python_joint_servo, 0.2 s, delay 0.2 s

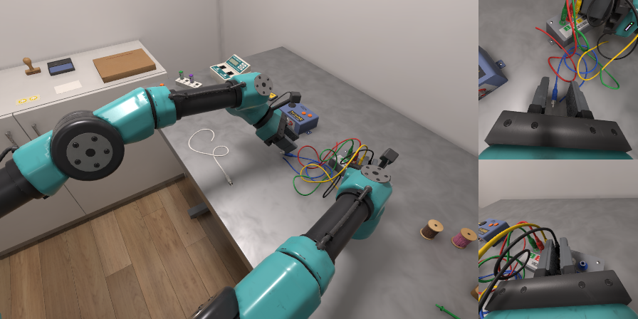R joints -4 82 18 66 15 92, 1020 -90 60, 91 38 -16, 38 -92 0, 10. L joints -5 74 26 24 52 116, 934 101 56, 45 -62 -64, -81 -59 0, 32. Camera 466 -251 567, 44 55 -72, 78 -63 0
right.servo_j([-0.069, 1.430, 0.318, 1.150, 0.267, 1.602])
right.gripper.move(0.010)
left.servo_j([-0.085, 1.288, 0.460, 0.419, 0.905, 2.016])
left.gripper.move(0.032)

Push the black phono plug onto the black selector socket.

right.servo_j([-0.066, 1.425, 0.337, 1.181, 0.257, 1.567])
right.gripper.move(0.000)
